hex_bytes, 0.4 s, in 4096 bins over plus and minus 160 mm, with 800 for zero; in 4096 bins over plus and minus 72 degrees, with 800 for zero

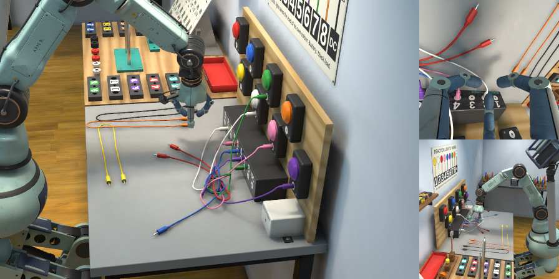R -21 887 1586, 2 96 27, 3 -27 96, 30, tips 0 -23 133, 20 11 133, -20 11 133. Base. Camera 988, 2 52 86, 100 -4 0

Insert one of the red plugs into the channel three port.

8FC7227D48898B64DACA6800800800800800800800800800800800800
